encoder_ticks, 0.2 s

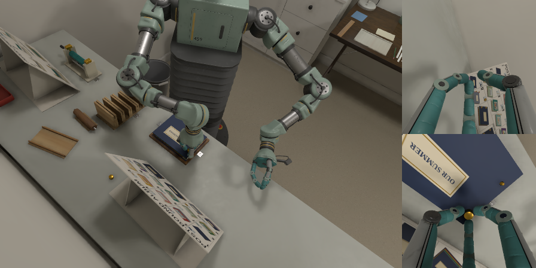R joints 72 11 -79 84 -148 116 140, 514 -6 51, 0 0 -100, 32 95 0, 22, tips 0 -18 147, 16 9 146, -17 9 146. L joints 55 54 -93 98 117 52 120, 643 285 89, 98 -17 -8, 11 16 98, 12, tips 0 27 147, 8 -4 147, -5 -3 145. Torso joints 363. Base. Camera 1060 -15 968, -57 4 -82, -10 99 12
2863,2175,1146,3001,366,3370,3638,22,0,-18,147,16,9,146,-17,9,146,2672,2665,994,3164,3376,2645,3417,12,0,27,147,8,-4,147,-5,-3,145,363,0,0,2048

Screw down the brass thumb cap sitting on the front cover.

2908,2180,1074,2997,459,3293,3280,25,0,-21,146,17,9,146,-18,10,147,2673,2665,994,3165,3376,2645,3418,10,0,27,147,7,-4,147,-4,-2,144,363,0,0,2048
